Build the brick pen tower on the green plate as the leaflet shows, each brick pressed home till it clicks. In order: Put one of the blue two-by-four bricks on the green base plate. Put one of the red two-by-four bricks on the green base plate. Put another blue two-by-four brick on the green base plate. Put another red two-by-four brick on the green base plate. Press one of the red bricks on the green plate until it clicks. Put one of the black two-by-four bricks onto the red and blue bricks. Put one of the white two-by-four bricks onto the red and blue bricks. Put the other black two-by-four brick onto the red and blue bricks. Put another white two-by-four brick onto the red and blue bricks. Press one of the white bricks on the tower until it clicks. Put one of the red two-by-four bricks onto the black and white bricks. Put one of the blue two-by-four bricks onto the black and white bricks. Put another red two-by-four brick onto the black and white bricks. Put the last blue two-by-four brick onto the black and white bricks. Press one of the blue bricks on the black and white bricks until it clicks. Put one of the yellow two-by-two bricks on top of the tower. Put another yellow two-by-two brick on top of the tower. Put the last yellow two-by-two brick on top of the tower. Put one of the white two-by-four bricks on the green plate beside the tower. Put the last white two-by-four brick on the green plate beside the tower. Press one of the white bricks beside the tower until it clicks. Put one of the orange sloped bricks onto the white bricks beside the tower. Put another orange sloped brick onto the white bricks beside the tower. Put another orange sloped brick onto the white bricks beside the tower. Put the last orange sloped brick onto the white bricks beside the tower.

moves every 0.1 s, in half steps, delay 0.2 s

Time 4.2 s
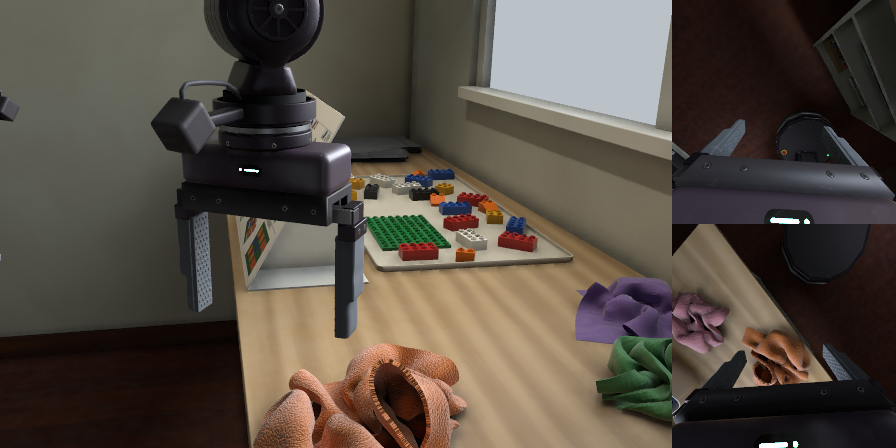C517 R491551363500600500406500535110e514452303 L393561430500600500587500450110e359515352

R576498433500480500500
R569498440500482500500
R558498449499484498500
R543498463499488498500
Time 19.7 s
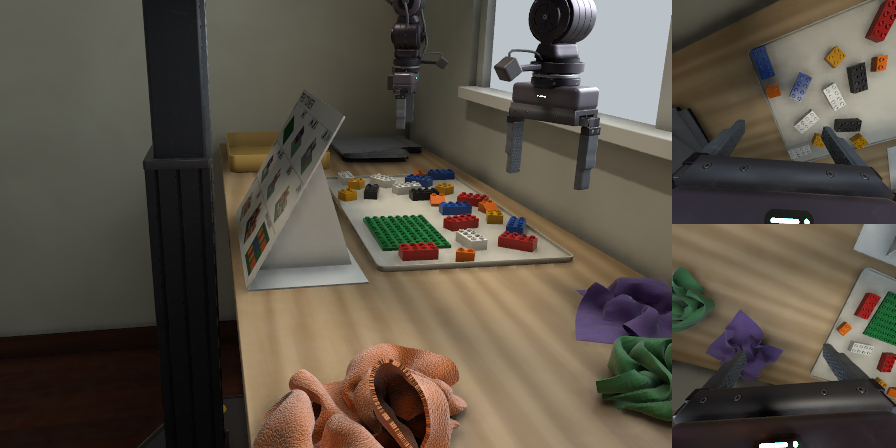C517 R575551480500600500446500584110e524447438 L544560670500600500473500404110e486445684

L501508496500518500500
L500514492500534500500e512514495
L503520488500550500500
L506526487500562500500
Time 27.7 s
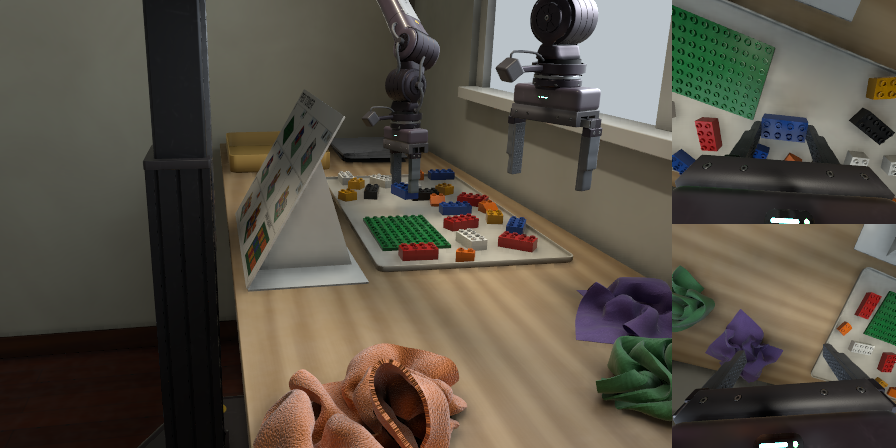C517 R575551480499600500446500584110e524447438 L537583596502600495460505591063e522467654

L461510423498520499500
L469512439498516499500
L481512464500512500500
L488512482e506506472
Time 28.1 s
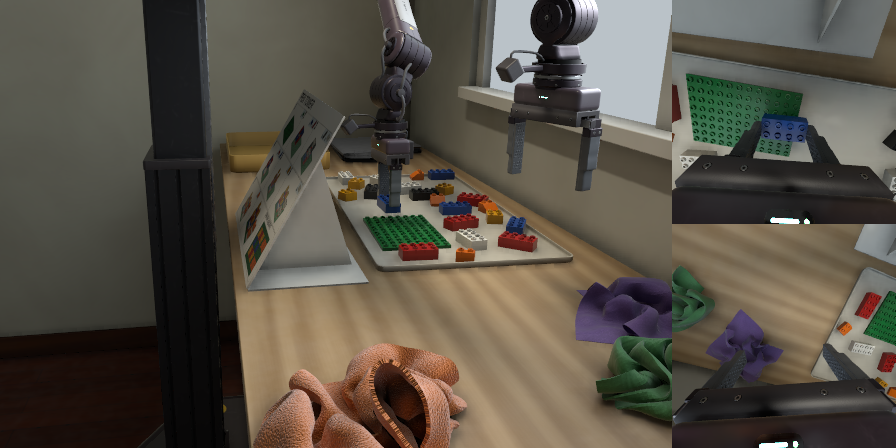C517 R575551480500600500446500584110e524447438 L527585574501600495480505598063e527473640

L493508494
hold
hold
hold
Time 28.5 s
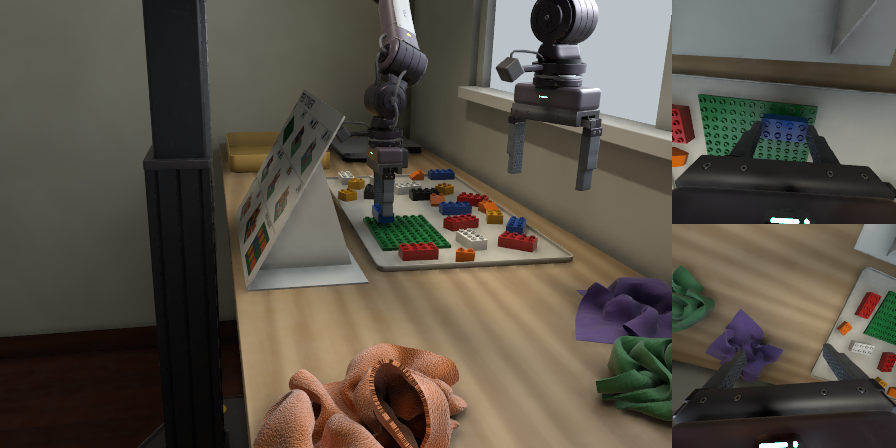C517 R575551480500600500446500584110e524447438 L524588568500600495485505599063e528476633

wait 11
L499504504500502500500
L501506504
L499506504
L498506501
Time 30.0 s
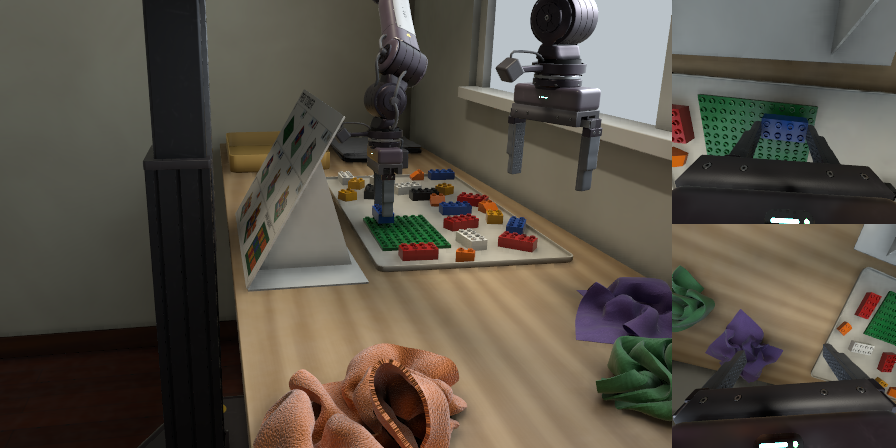C517 R575551480500600500446500584110e524447438 L524588568500600495485505599063e528476634

L498508501
L498510501
L499512502
L499516502
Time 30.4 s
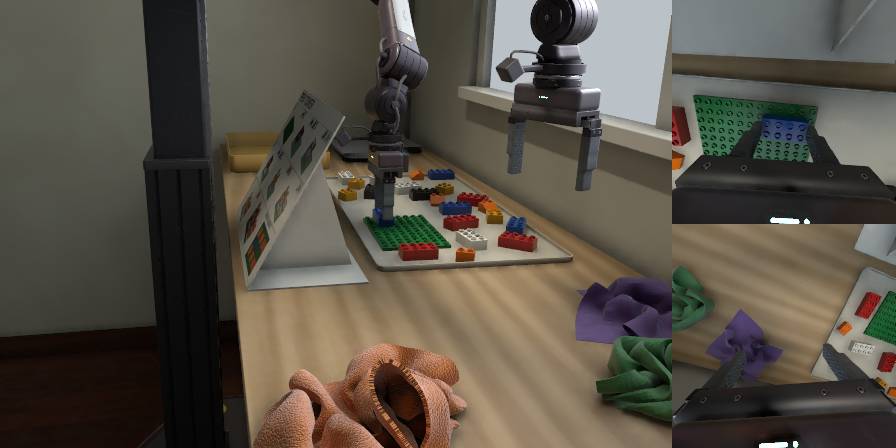C517 R575551480500600500446500584110e524447438 L524590568500600495486505599063e528477633

L499520502
L499520502
hold
hold
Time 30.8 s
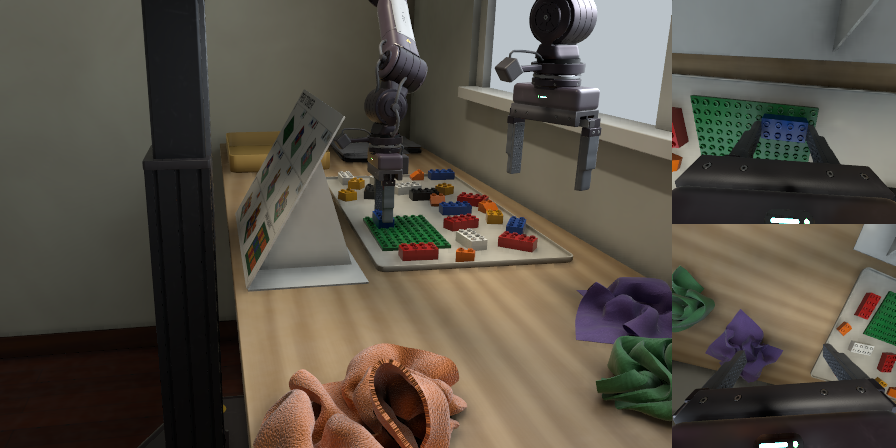C517 R575551480500600500446500584110e525447438 L524591568500600495486505599063e528477633

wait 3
L499510502
L499502502499500498510
L499500502
hold
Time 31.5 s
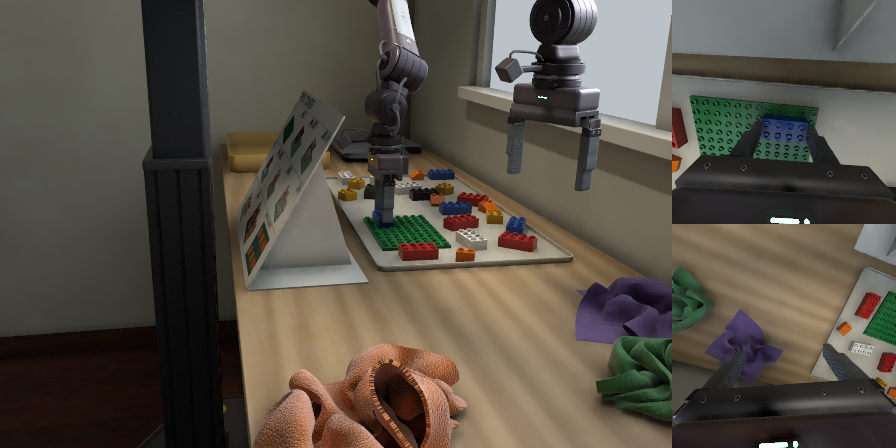C517 R575551480500600500446500584110e525447438 L524591568500600496486504599063e528477632

hold
hold
hold
hold
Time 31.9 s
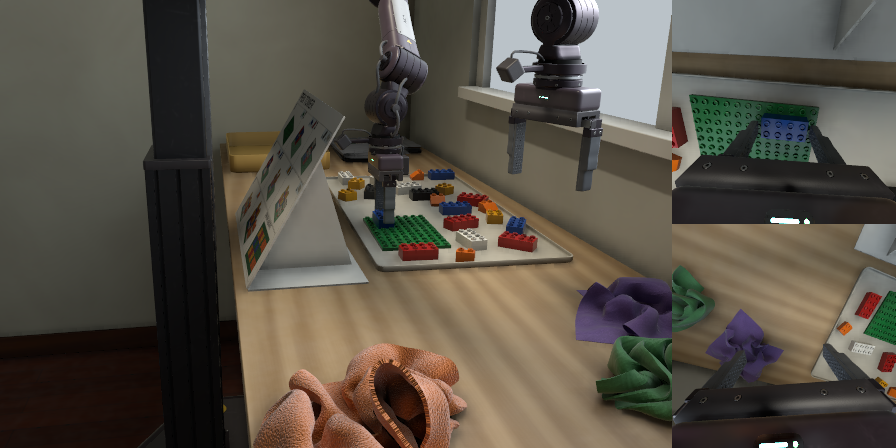C517 R575551480499600500446500584110e524447438 L525591568501600495486505599073e528477633

L498486501
L502472501
L518460501500496500500
L539456502502490501473
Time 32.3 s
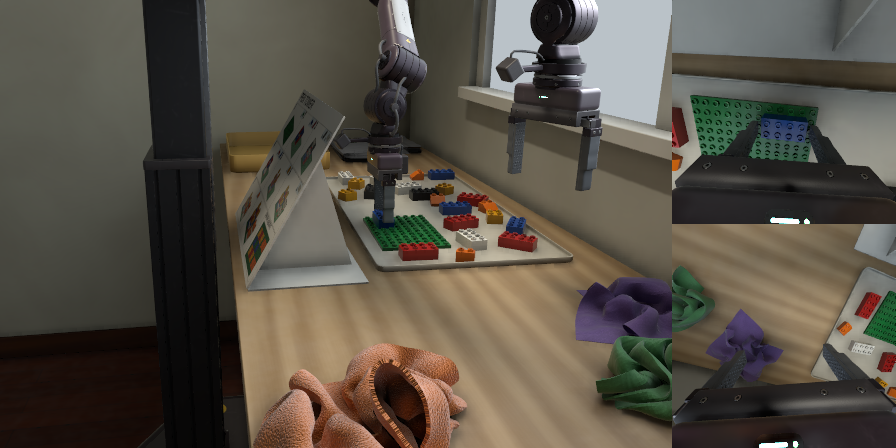C517 R575551480500600500446500584110e524447438 L524590568501600495486505599073e528477633

L570470503504484501500
L593490503504478501500
L601504503504476501500
L599512503502478501500e511502460
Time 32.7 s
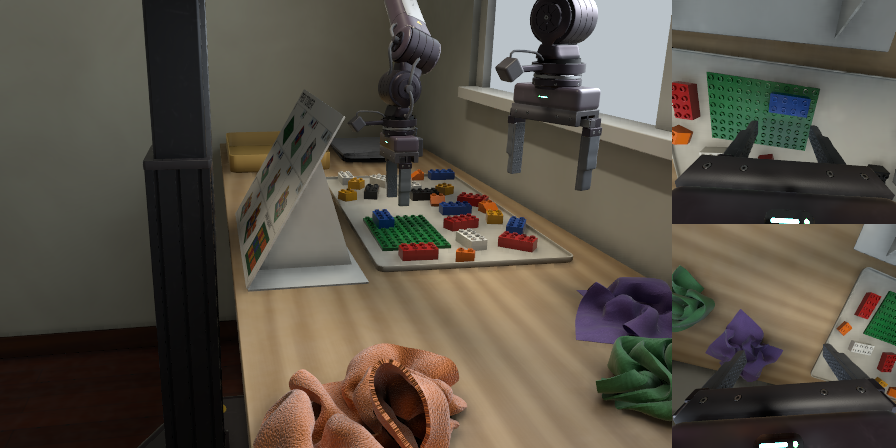C517 R575551480500600500446500584110e524447438 L534582569501600497479503598073e530472634

L584512503502480501500e510502455
L570508501502482501500
L548506501501488498500
L526504503501494498500
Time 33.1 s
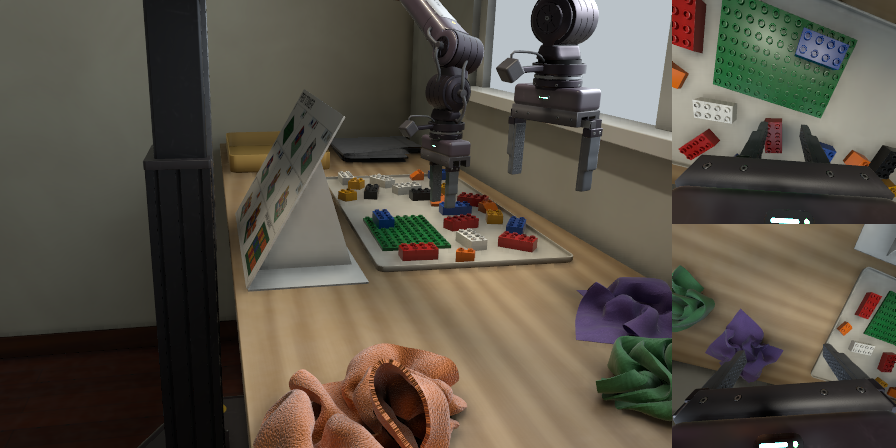C517 R575551480499600500446500584110e524447438 L556584569500600499462501593046e532472626

L510502503
hold
L498498501
hold
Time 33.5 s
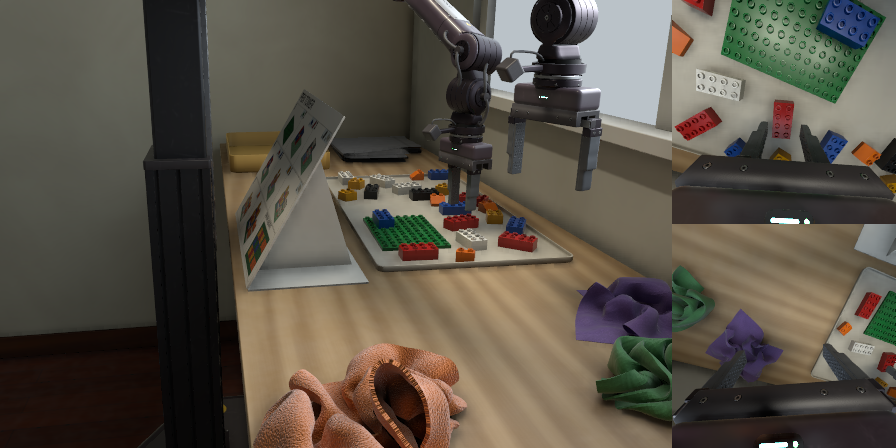C517 R575551480500600500446500584110e524447438 L563585569500600500456500590046e532473622

hold
hold
L498508499
L498518499
L496526499
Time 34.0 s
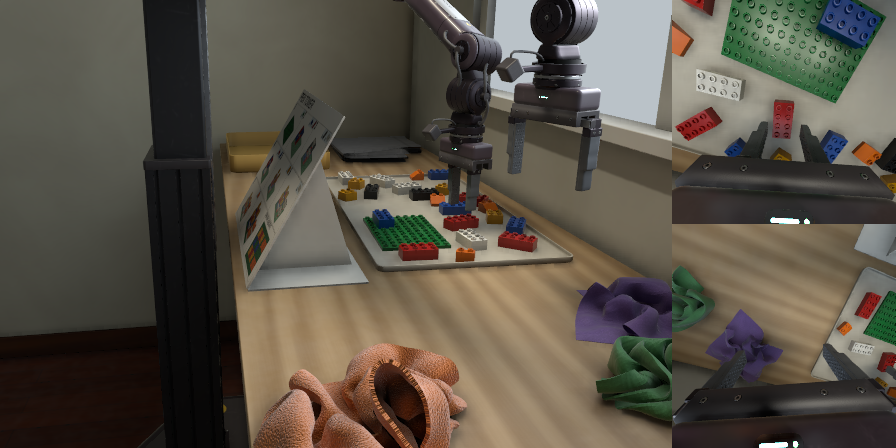C517 R575551480499600500446500584110e524447438 L563585569500600500456500590046e532473622

L498530501
L498524501
L498516501
L499508502
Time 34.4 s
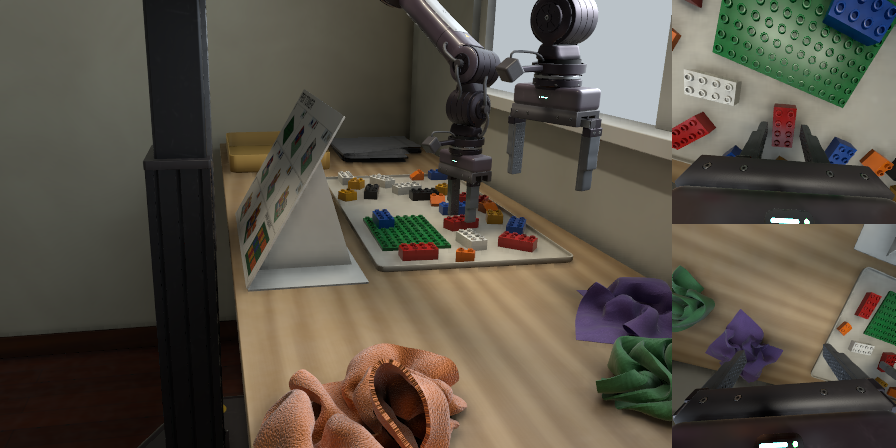C517 R575551480500600500446500584110e524447438 L563591569500600500457500590046e531476619

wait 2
L498498501500500500460
L498498501500500500460
L498498501500500500460
L498498501500500500460
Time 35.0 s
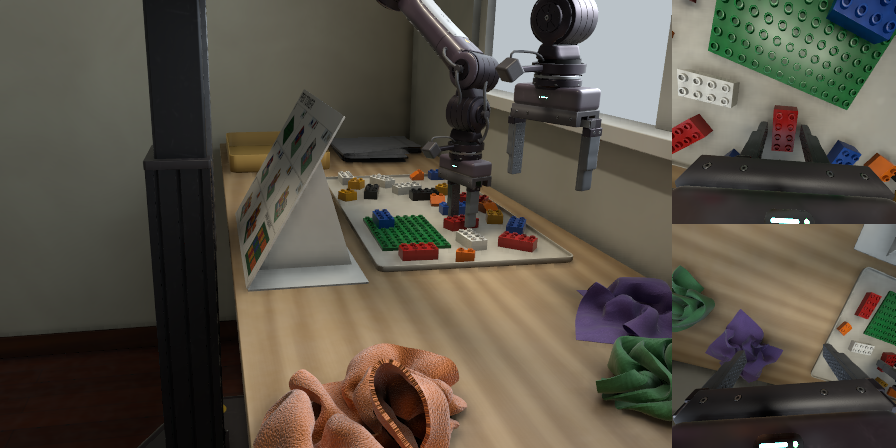C517 R575551480500600500446500584110e524447438 L563593568500600500457500590046e531478617

L498498501500500500469
hold
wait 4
L495486503500502500500
L486474504500504500500
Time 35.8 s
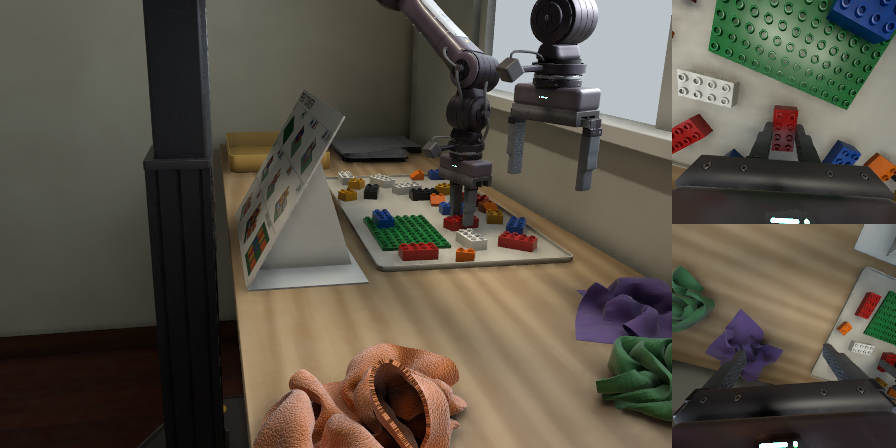C517 R575551480500600500446500584110e524447438 L563593568500600500457500590030e531478617

L466462509500510500500
L442456513500518500500
L419466517500524500500
L407480520500528500500e498482545
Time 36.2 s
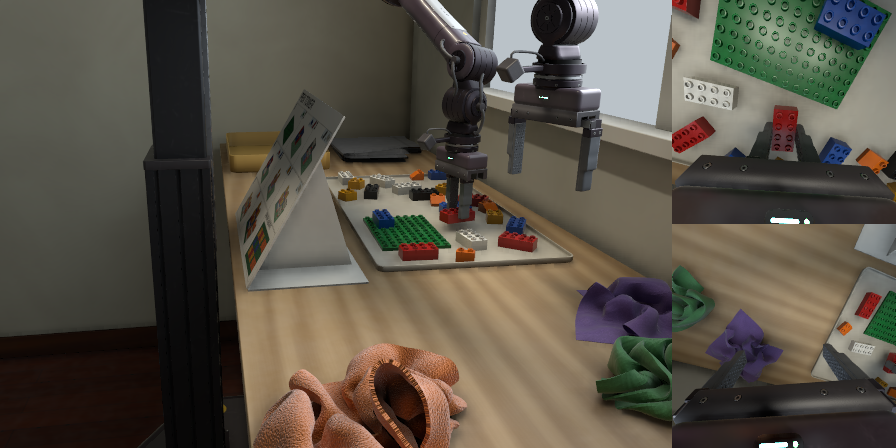C517 R575551480499600500446499584110e524447438 L560588569500600500460500592030e532475622

L416490518500526500500e497486532
L432498514500522500500
L456508509500514500500
L476512506499508502500
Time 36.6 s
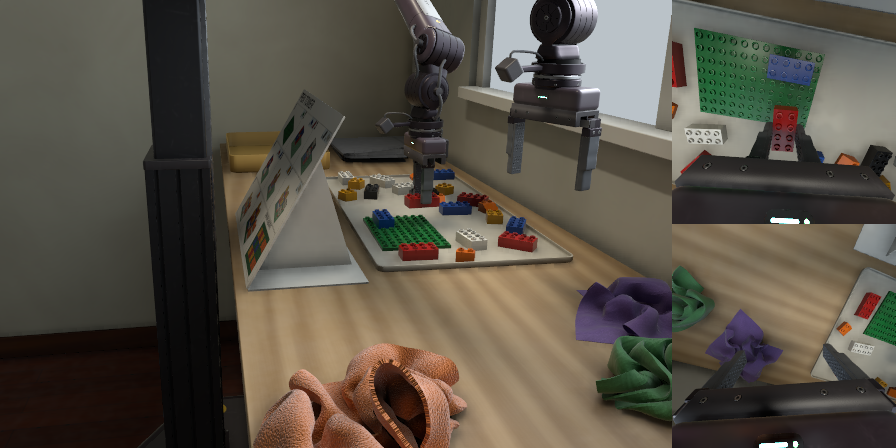C517 R575551480500600500446500584110e524447438 L542583573500600500479500598030e531470633

L489506503
hold
L498500501
hold
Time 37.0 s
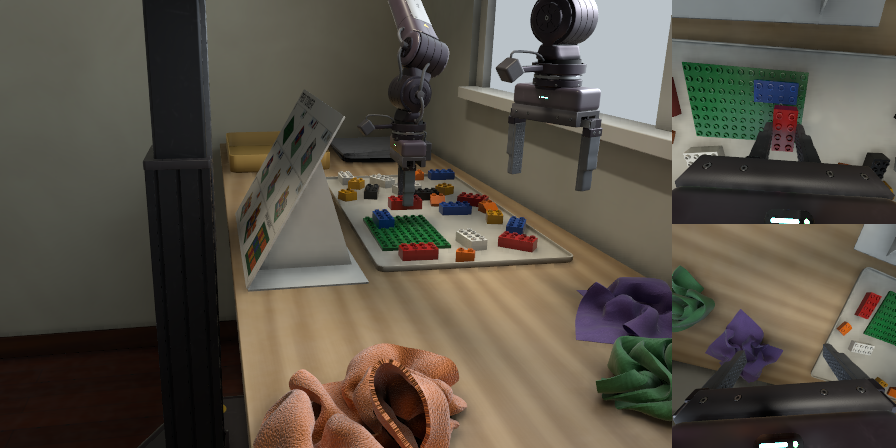C517 R575551480499600500446499584110e524447438 L536585574500600500487500599030e530471634

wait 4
L501502502
L503506503
L499512502
L498516501
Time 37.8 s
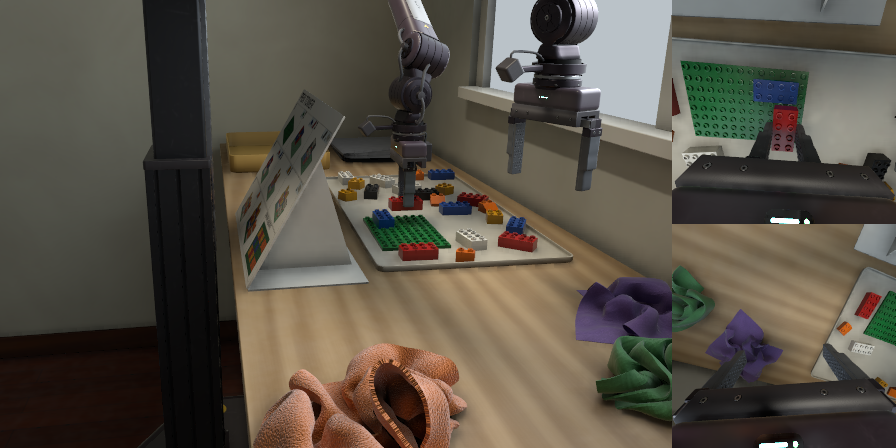C517 R575551480500600500446500584110e524447438 L536585574499600500486500599030e530471634

L498516501501500498500
L496514501
L496510501
L498508501
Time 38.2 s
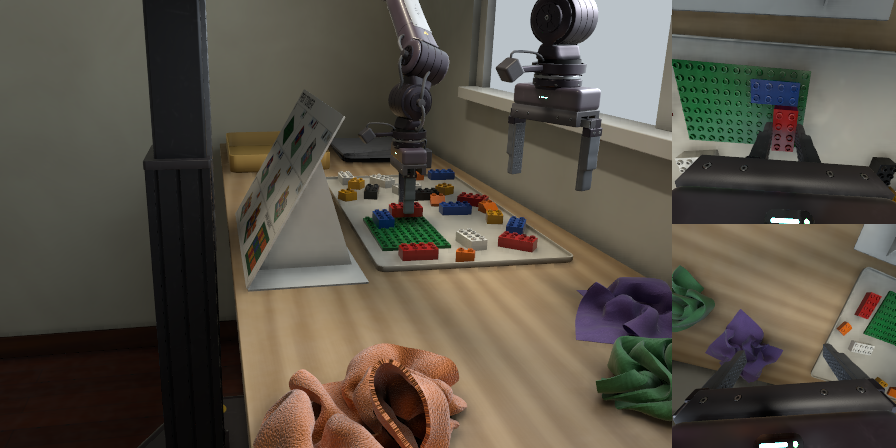C517 R575551480500600500446500584110e524447438 L536589574500600500486500599030e530473633

L498508501
L498508501
L498510501
L498516501
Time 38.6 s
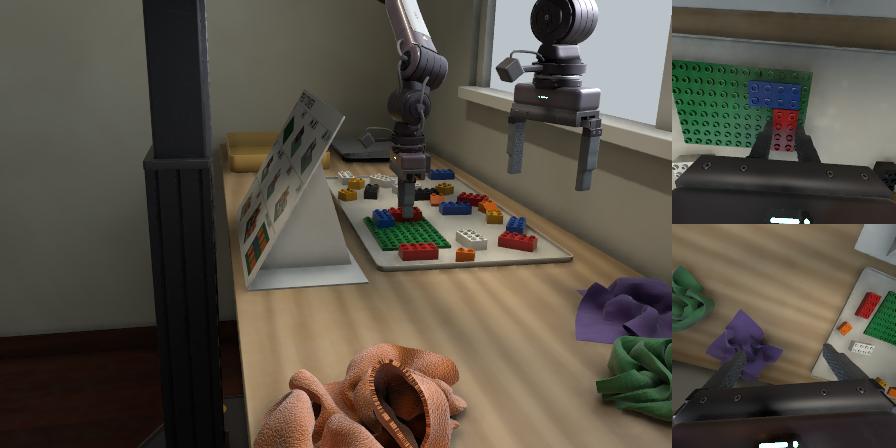C517 R575551480500600500446500584110e524447438 L536591574500600500486500599030e529475632

L498520501
L498520501
L498520501
hold
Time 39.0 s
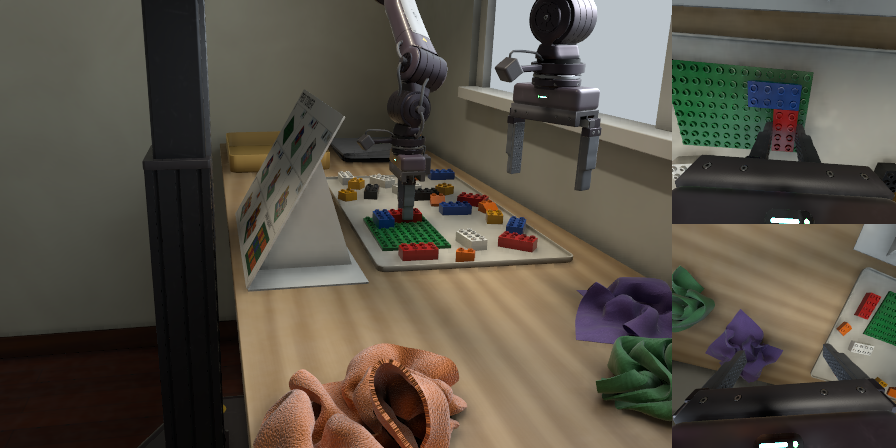C517 R575551480500600500446500584110e524447438 L536592574500600500486500599030e529475632

hold
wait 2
L498510501
L498502501500500500510
L498500501
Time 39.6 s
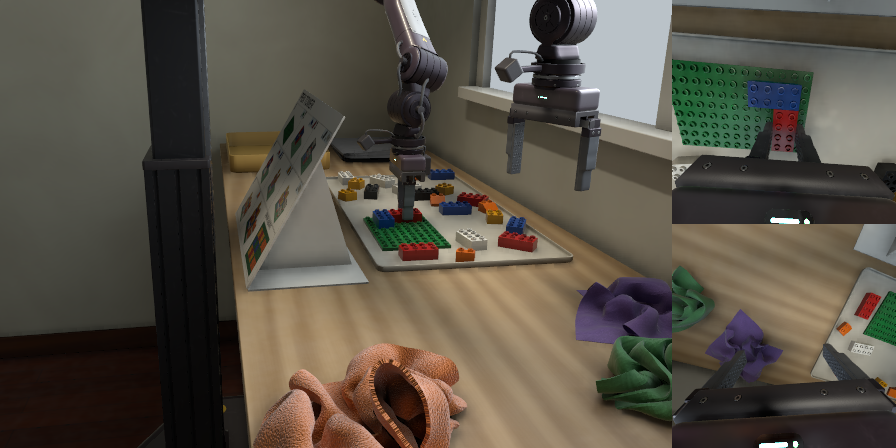C517 R575551480500600500446500584110e525447439 L536592574500600500486500599030e529475632

hold
hold
L498498501
hold
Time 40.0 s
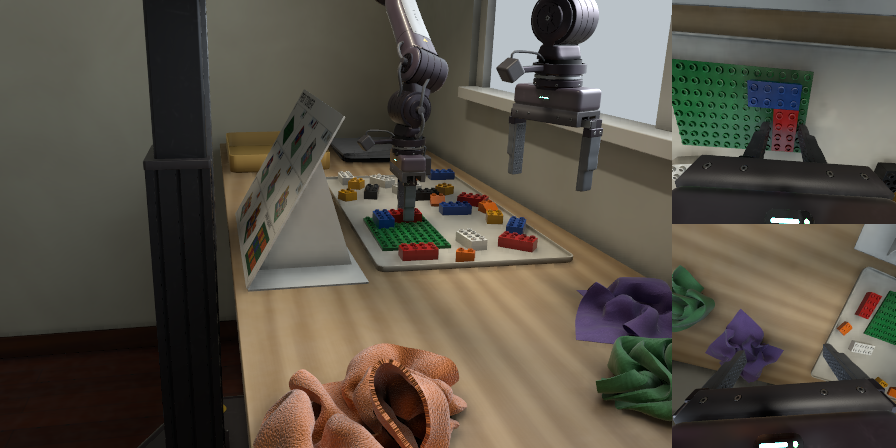C517 R575551480499600500446500584110e524447438 L536592574500600500486500599040e529475632

hold
hold
L498488501
L499474502
L511458511
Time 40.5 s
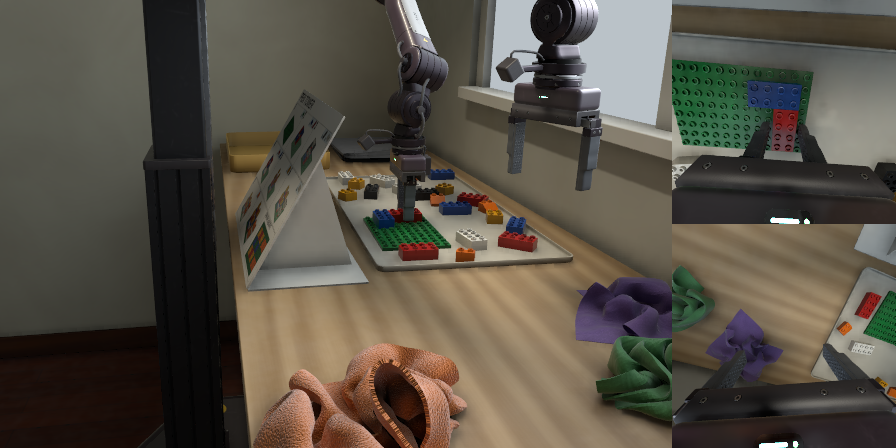C517 R575551480500600500446500584110e524447438 L536592574500600500486500599040e529475632

L525452522498500499505
L548466536500502500500
L568488552e506470516
L579502559499502502500e506476510
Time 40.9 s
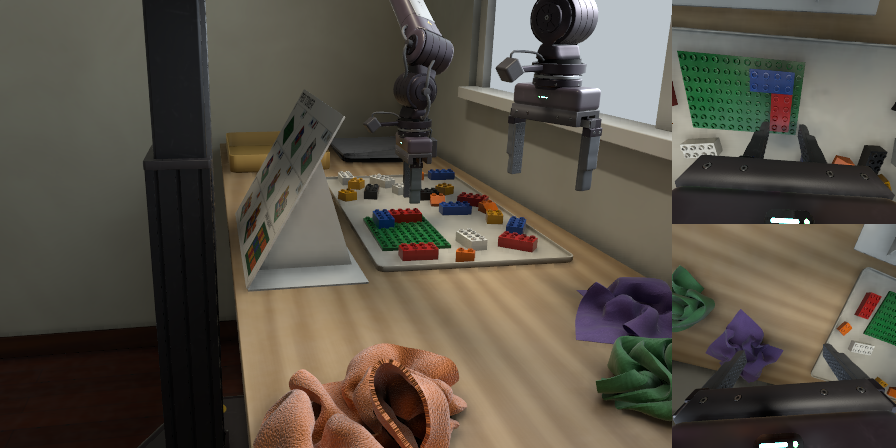C517 R575551480500600500446500584110e524447438 L540583577500600500487500599040e530470636

L578510557
L567512550500502500500
L553510542501504498500
L534506528
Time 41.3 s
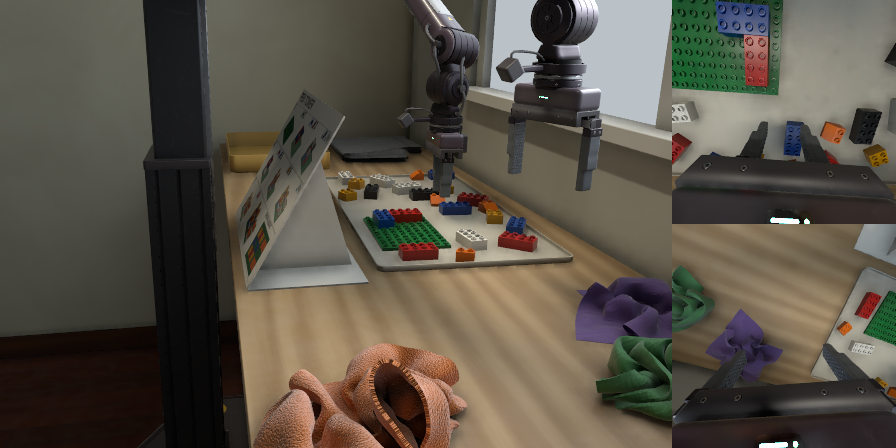C517 R575551480499600500446500584110e524447438 L556583588499600500488500599045e531465639

L519502516
L508500508
hold
hold
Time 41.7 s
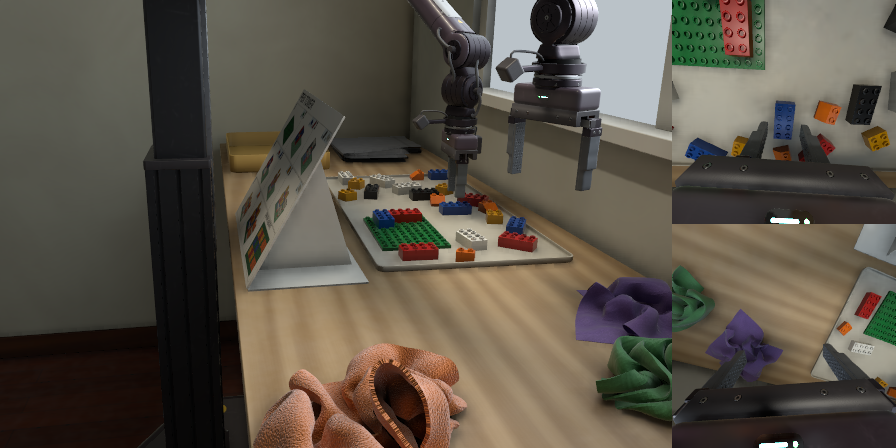C517 R575551480500600500446500584110e524447438 L565585595500600500490500599045e531465639

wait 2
L498508501
L498518501
L496526499
L498530501
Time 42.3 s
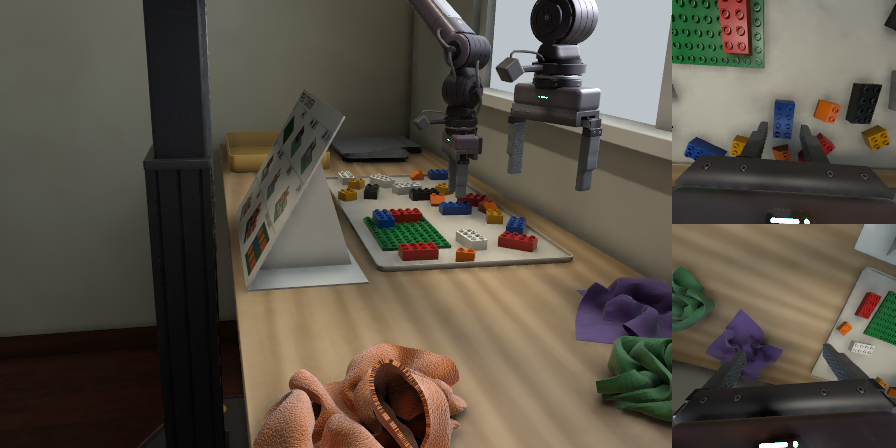C517 R575551480500600500446500584110e524447438 L565586595500600500490500599045e531466638

L498526501
L498516501
hold
hold
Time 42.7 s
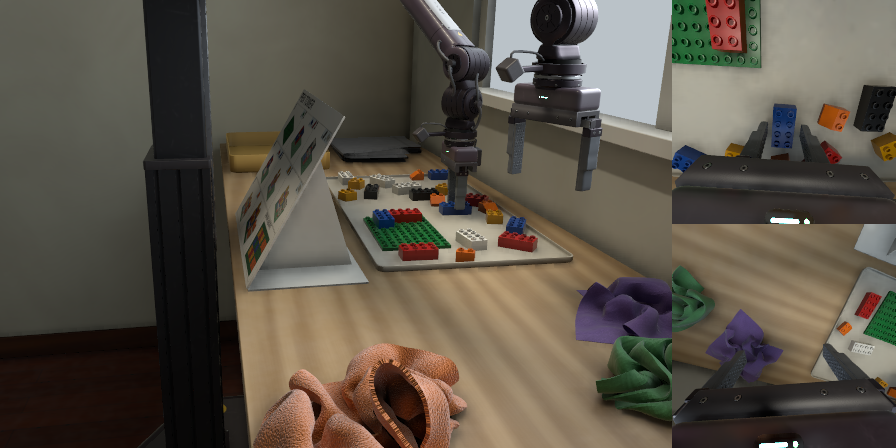C517 R575551480499600500446500584110e524447438 L565592595500600500490500599045e531470636

L499498502500498500460
L499500502500498500460
L498500501500500500460
L498498501500502500460
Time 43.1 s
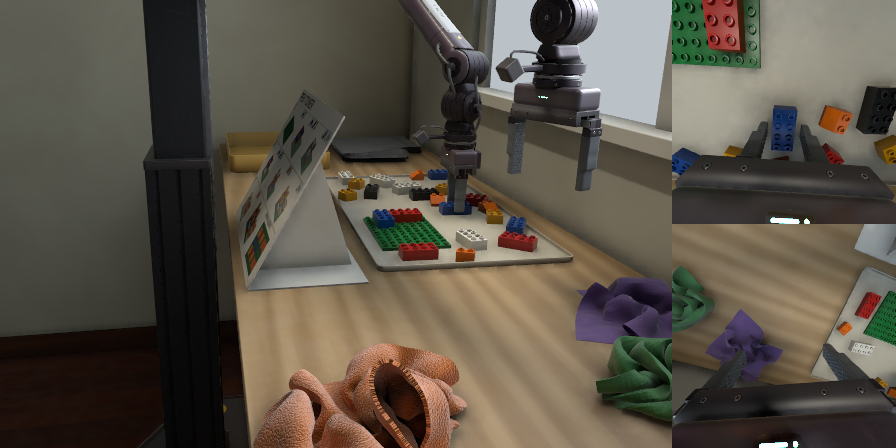C517 R575551480500600500446500584110e524447438 L565593595500600500489500599045e530471635

L498498501
hold
hold
hold
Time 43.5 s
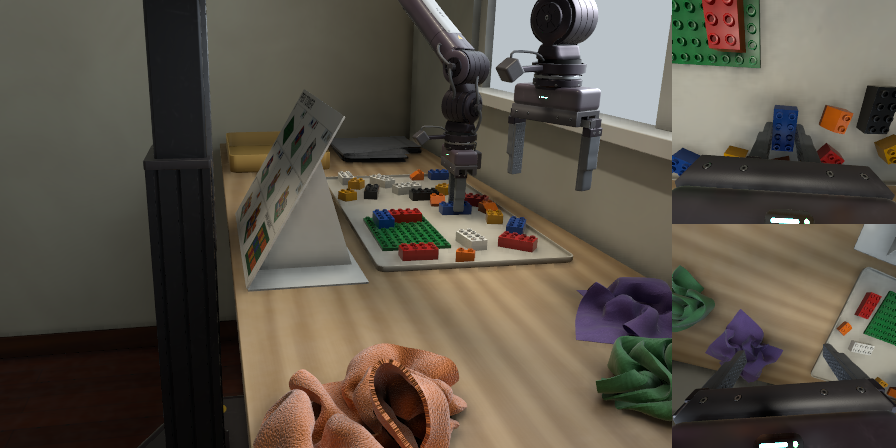C517 R575551480499600500446500584110e524447438 L565593595500600500490500599030e530471635

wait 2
L496488499498496499500
L491476493498488499500
L483466481500470500500
L472464465500450500500
L464472457500436500500
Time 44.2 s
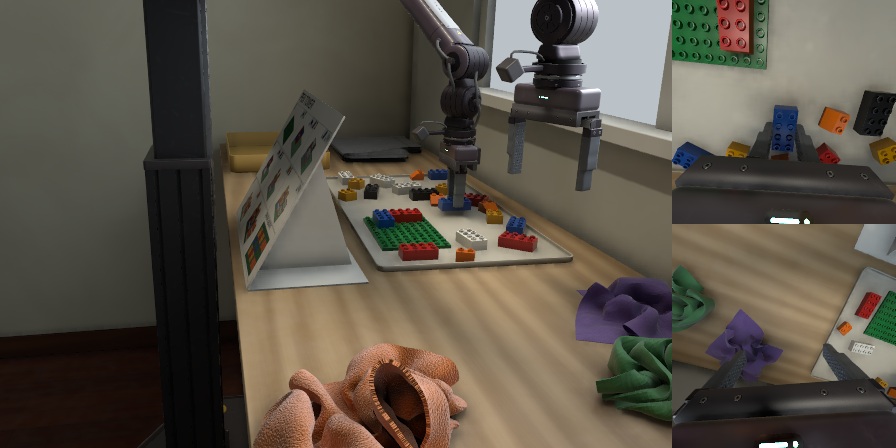C517 R575551480499600500446500584110e524447438 L564590593500600500482500598030e530469637

L461480452500432500500e493518494
L461484452500428500500e495522488
R498498501 L460488449500426500500
L460492451500428500500
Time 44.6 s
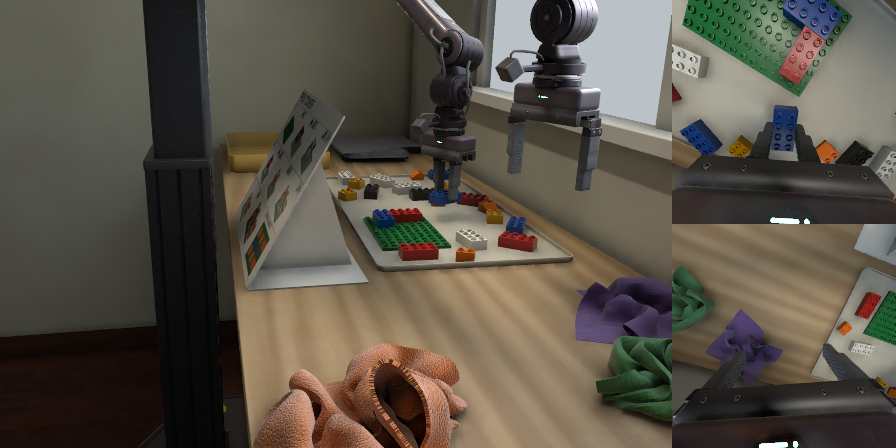C517 R575551480500600500446500584110e524447438 L557584583500600500438500578030e529471638

L461494452500428500500
L461496452500428500500
L461498452500430500500
L468502460500440500500
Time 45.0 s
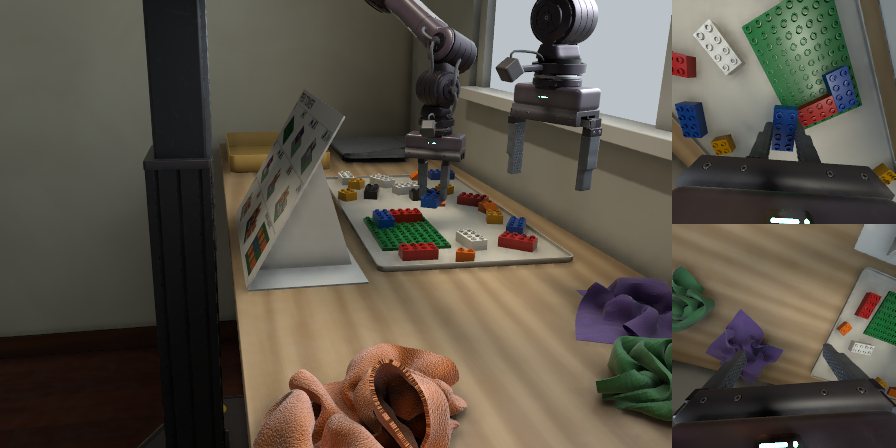C517 R575551480499600500446500584110e524447438 L548583572500600500405500533030e526479636

L473506470500452500500
L483510481498470499500
L490510491498484499500
L494506498500492500500
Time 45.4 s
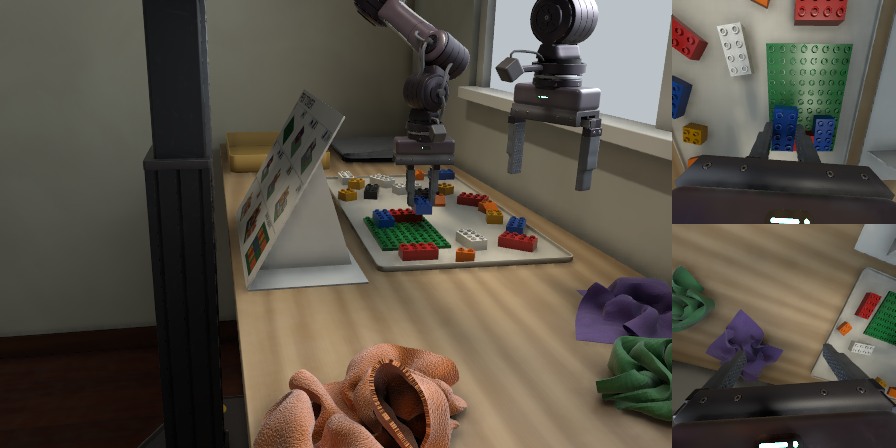C517 R575551480500600500446499584110e524447438 L542583564500600500400500492030e523486631

hold
hold
hold
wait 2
L498502499
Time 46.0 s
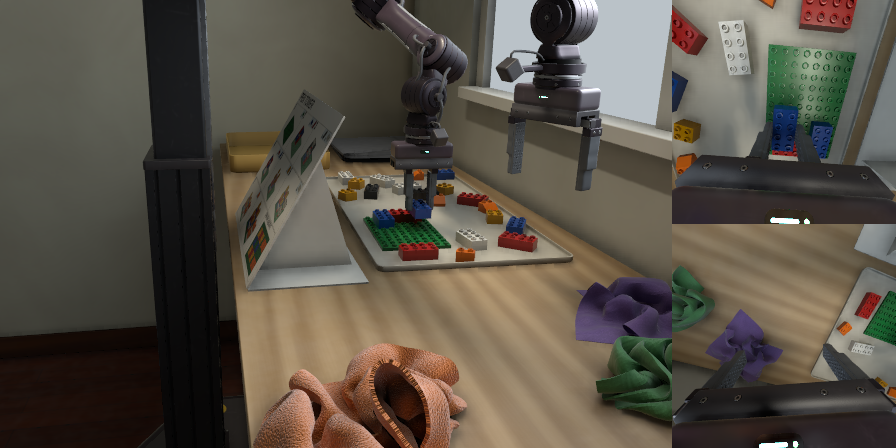C517 R575551480500600500446500584110e524447438 L541585563500600500401500486030e522488630

L499506498e505496491
L498512499
L499516502
L497518503
L497514503
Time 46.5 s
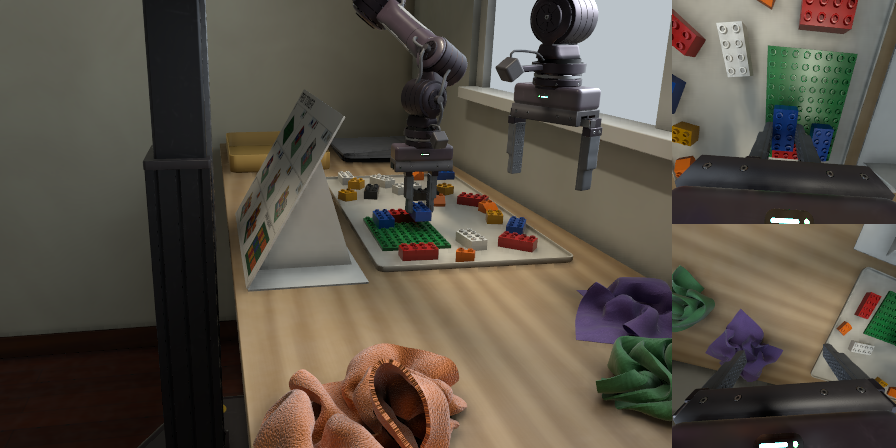C517 R575551480500600500446500584110e524447438 L541586562500600500401500486030e522487628

L497510503
L497508503
L498508501
L498508501
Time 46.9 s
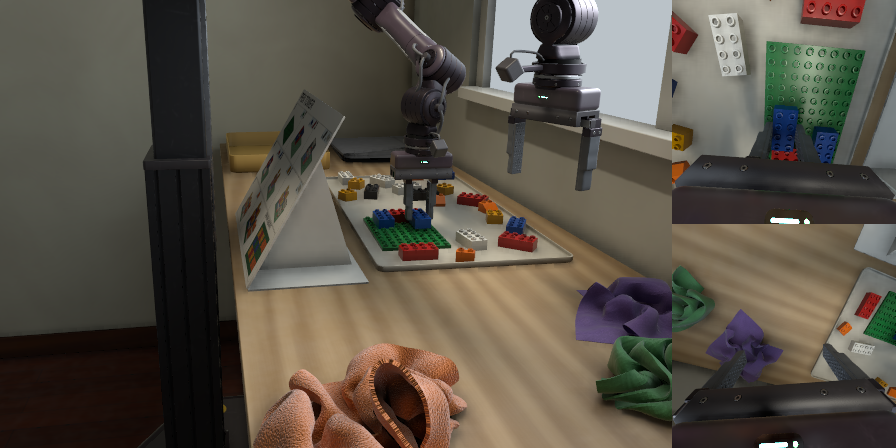C517 R575551480499600500446500584110e524447438 L541590563500600500401500486030e522489628

L498510501
L498516501
L498520501
L498522501
